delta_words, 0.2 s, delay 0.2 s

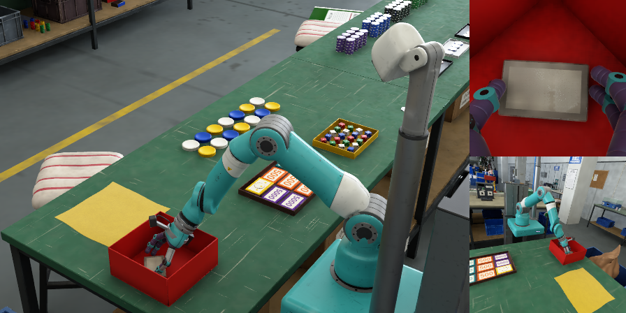R -193 1126 1330, -60 78 -16, -26 0 97, 75, tips 0 -45 122, 10 44 123, -10 44 123. Camera 1973, 1 52 86, 100 -2 0

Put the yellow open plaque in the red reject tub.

R right 4 up 44 away 5 cw 1 open 1t500499500i500500500m500499500
